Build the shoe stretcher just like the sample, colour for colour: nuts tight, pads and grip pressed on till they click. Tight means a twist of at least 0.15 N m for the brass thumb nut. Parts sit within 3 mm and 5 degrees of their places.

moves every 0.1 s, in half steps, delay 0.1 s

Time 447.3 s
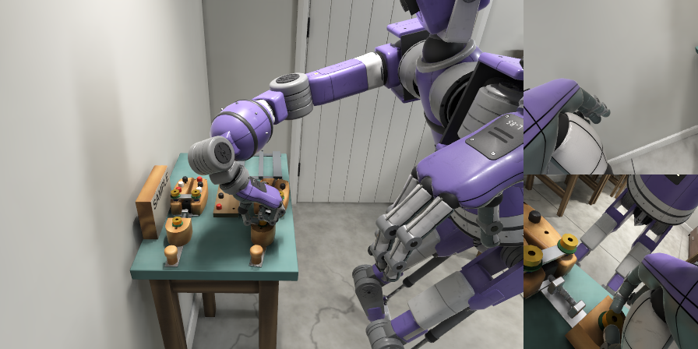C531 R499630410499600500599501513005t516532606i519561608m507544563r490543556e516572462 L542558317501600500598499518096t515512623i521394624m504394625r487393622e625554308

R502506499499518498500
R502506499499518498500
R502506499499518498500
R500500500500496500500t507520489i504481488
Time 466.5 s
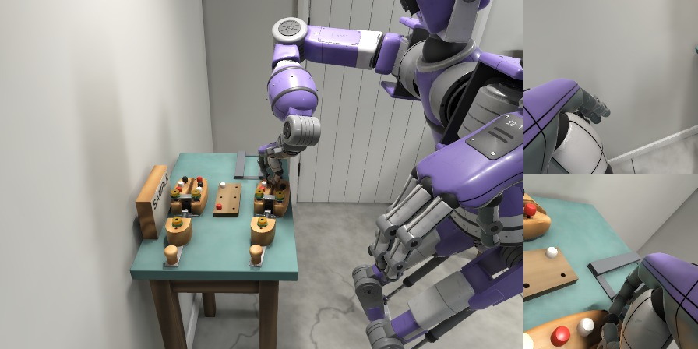C531 R503630460497600505450494587003t518533606i518558608m506545563r490543556e517548500 L542558317501600500598499518096t515512623i521394624m504394625r487393622e625554308

Rt500506497i501492496
Rt501512493i503487492m500500501r500500501
R500504500t502519488i504481487
Rt502520488i504480487
Rm500500499r500500499
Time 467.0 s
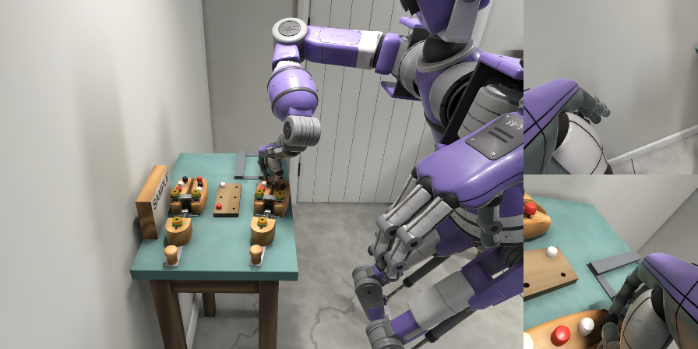C531 R503630460497600505450494587003t518534606i519559608m506545564r490543557e517548500 L542558317501600500598499518096t515512623i521394624m504394625r487393622e625554308

R498506501t502520488i504479486
R498508501
R500512500
R500516500
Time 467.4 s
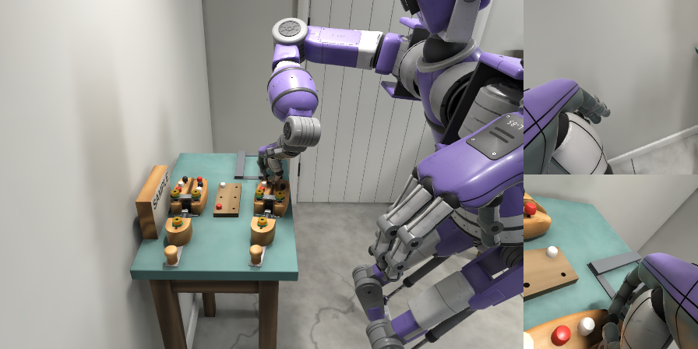C531 R503631460496600505450494587003t517534606i519559608m506545563r490543556e517548500 L542558317501600500598499518096t515512623i521394624m504394625r487393622e625554308

R500518500501500497500
R500520500
R500514500
R500508500
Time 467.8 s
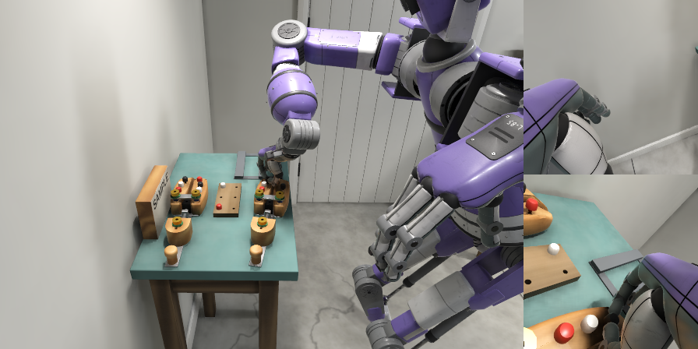C531 R503632460497600506450494587003t517534606i519559608m506545563r490543556e516549499 L543558317501600500598499518096t515512623i521394624m504394625r487393622e625554308

R500504500
R500500500
R500498500
hold
hold
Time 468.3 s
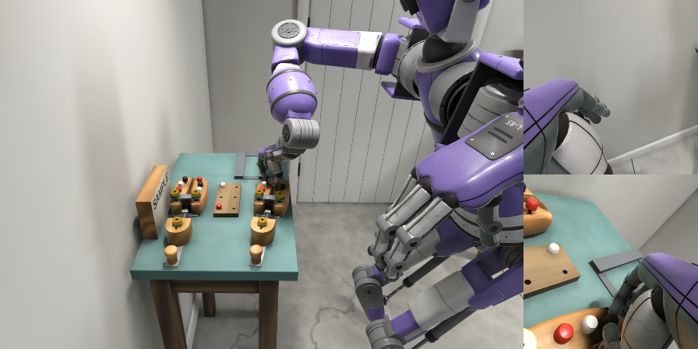C531 R503632460498600506450494587003t517534606i519558609m506545563r490543556e516549499 L542558317501600500598499518096t515512623i521394624m504394625r487393622e625554308

Rt503516491i503484490
Rt501506497i501494497
Rt500499500i500501500
Rt500498500
Rt500497500i500502500
Rt500497500i500502500
